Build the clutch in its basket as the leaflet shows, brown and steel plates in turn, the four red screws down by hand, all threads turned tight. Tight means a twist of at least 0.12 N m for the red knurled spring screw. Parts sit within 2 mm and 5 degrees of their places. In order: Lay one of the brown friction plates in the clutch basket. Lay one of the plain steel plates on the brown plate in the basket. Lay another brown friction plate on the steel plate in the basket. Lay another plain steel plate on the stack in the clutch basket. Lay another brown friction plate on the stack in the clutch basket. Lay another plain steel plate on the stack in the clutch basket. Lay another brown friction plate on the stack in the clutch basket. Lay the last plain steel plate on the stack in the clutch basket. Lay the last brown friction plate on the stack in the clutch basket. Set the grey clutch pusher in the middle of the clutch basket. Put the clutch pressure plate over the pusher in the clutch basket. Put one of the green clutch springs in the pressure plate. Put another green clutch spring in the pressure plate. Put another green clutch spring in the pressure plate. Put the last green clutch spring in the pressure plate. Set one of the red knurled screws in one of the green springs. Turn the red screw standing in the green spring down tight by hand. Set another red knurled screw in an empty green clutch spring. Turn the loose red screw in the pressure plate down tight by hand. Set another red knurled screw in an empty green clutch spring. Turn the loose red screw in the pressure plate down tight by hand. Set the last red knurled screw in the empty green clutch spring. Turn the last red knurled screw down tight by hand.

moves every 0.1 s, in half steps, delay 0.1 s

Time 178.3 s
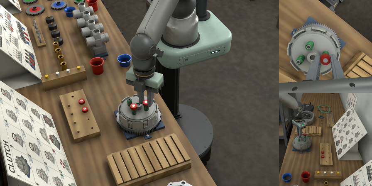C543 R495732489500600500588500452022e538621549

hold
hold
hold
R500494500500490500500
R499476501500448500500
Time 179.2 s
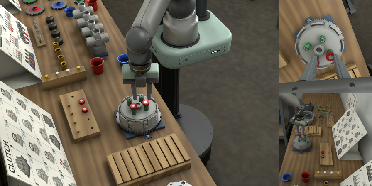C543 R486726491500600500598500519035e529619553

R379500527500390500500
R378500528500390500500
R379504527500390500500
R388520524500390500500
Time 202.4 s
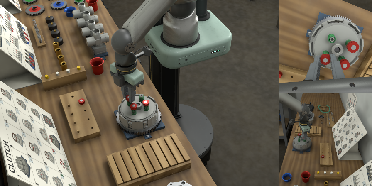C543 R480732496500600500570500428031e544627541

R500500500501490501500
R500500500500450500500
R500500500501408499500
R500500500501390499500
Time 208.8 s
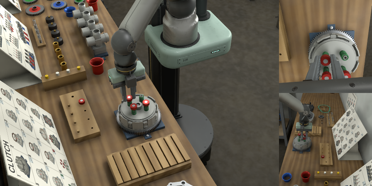C543 R481732496500600500600499506022e534622547

R499500499500618503500
R499500499501616501500
R497502500500608500500e541526471
R497502500500568500500
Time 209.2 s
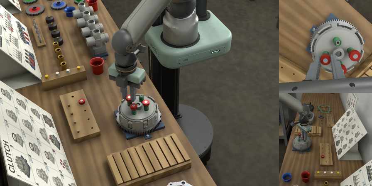C543 R481732496501600500577500436021e542626542

R499502501501524501500
hold
hold
R499502501500502500510
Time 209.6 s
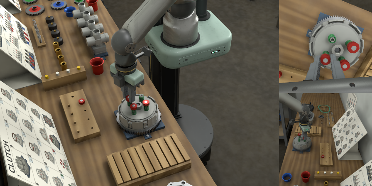C543 R481732496500600500571500429021e544627541

hold
R500500500
hold
R500496500500492500500
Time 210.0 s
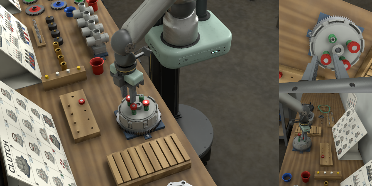C543 R480732496500600500570500428031e544627541

R497482500500450500500
R490466504500408500504
R459470515500390500500
R428486527500388500500
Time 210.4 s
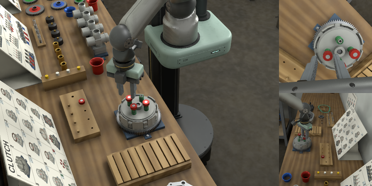C543 R476727497500600500598500480035e537622547

R406496533500388500500
R403498535500386500500
R403500535501386499500
R403504535501386499500
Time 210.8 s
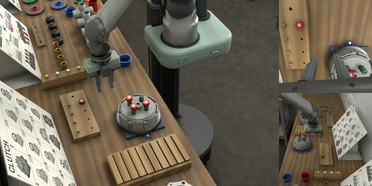C543 R455726505500600501578500562035e520622549

R410520532500386500500
R422538529499386499500
R444554521499386499500
R467564514500386500500
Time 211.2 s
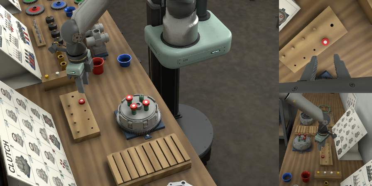C543 R437736512500600500491500600035e503626549

R486554505500386500500
R496538501500394500500
R499520501499436501500
R500506500499480501500
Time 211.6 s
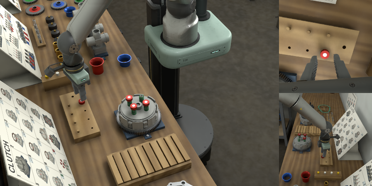C543 R436743512500600500435500576035e496628551

R501500499500498500500
hold
R500502500
R500512500
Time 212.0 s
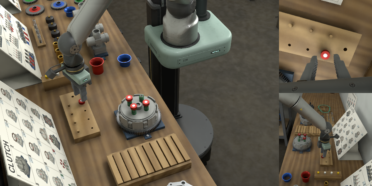C543 R436743512500600500435500576035e496628551

R500524500
R500528500
R500524500
R500514500
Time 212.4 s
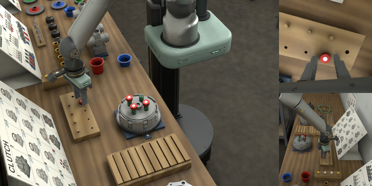C543 R436749512500600500435500576035e494631549

R500504500500500500465
hold
hold
hold
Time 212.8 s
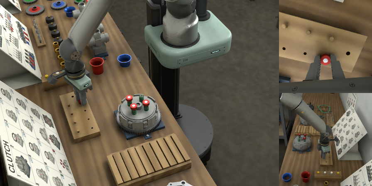C543 R436749512500600500435500576021e493631548

R500496500500492500500
R500478500500456500500
R501454499500418500500
R507434499500402500500
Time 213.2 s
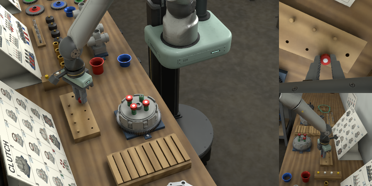C543 R436742512500600500409500542021e493628553

R516422497501400499500
R532424493501400499500
R546434489500400500500
R563450487500400500500
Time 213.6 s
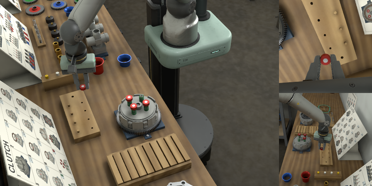C543 R443728510499600500403499475021e498621563

R575466485501400499500
R580480482500400497500
R582492481499400499500
R583498482500400500500
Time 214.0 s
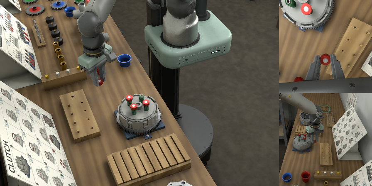C543 R460723506500600500449500414021e505616569

R585500481500400500500
R585500481501400499500
R583500482501400499500
R580506482499400499500
